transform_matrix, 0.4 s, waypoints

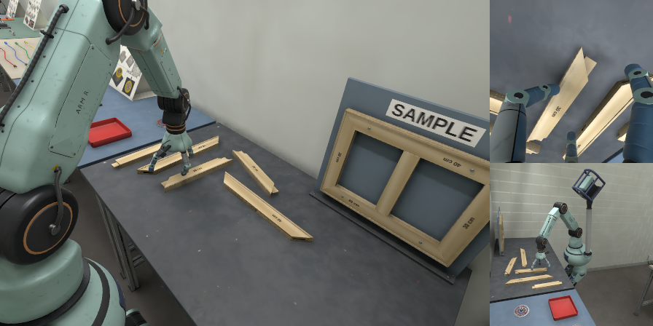R 391 233 62, 0 0 -100, 5 100 0, 125, tips 0 -29 145, 79 46 142, -79 46 142. Base. Camera -4 -428 629, 61 55 -57, 71 -70 8
matrix: -0.999 0.049 -0.001 0.391 0.049 0.999 0.001 0.233 0.001 0.001 -1.000 0.062; gripper: 0.125; thumb: 0.000 -0.029 0.145; index: 0.079 0.046 0.142; middle: -0.079 0.046 0.142
base: 0.000 0.000 0.000

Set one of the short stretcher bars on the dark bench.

matrix: -0.998 0.057 -0.001 0.468 0.057 0.998 0.001 0.218 0.001 0.001 -1.000 0.062
